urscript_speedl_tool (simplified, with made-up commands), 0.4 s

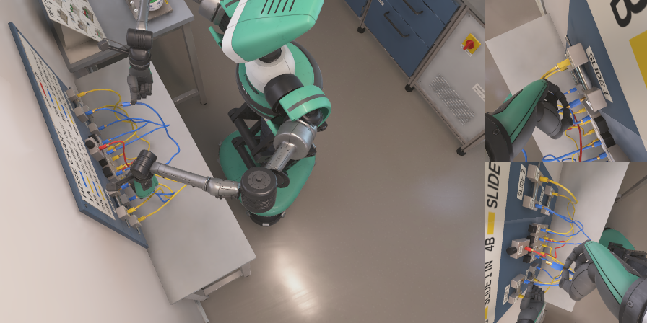R -369 1040 599, -8 50 -86, -27 82 50, 0, tips 18 37 107, 19 53 109, 7 45 63, -10 43 55, -22 42 51. L -393 1165 386, -61 65 45, -32 -72 62, 0, tips 18 -37 106, 19 -53 108, 7 -45 62, -10 -43 55, -23 -42 50. Base. Camera 2209, -2 93 36, 100 2 0

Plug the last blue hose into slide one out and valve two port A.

right: speedl(in_tool([0.000, 0.000, 0.000, 0.00, 0.00, 0.00]), a=5)
right: rq_move(254)
right: set_thumb([0.000, 0.000, 0.000])
right: set_index([0.000, 0.000, 0.000])
right: set_middle([0.000, 0.000, 0.000])
right: set_ring([0.000, 0.000, 0.000])
right: set_little([0.000, 0.000, 0.000])
left: speedl(in_tool([0.025, -0.001, 0.000, 0.00, 0.00, 0.00]), a=5)
left: rq_move(255)
left: set_thumb([0.002, -0.010, -0.007])
left: set_index([0.003, 0.007, -0.007])
left: set_middle([0.000, 0.000, 0.003])
left: set_ring([0.000, 0.000, 0.000])
left: set_little([0.000, 0.000, 0.000])
set_base([0.000, 0.000, 0.000])
